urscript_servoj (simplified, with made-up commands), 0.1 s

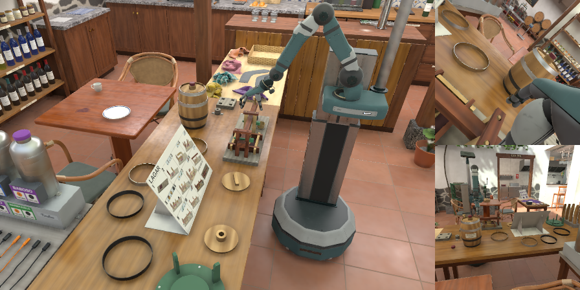R joints 87 27 129 -14 0, 103 -484 193, 1 -2 -100, 5 -100 2, 96, tips 15 -10 124, 21 100 126, 5 104 126. Torso joints 758. Base. Camera 1692 -230 1049, -79 -22 -57, -28 96 0
servoj([1.5129, 0.4746, 2.2430, -0.2424, 0.0065])
rq_move(0)
set_thumb([0.015, -0.010, 0.124])
set_index([0.021, 0.100, 0.126])
set_middle([0.005, 0.104, 0.126])
set_torso([0.758])
set_base([0.000, 0.000, 0.0000])

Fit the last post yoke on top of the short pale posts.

servoj([1.5123, 0.4221, 2.2500, -0.1979, 0.0070])
set_thumb([0.015, -0.011, 0.123])
set_index([0.021, 0.104, 0.124])
set_base([0.000, 0.000, 0.0003])
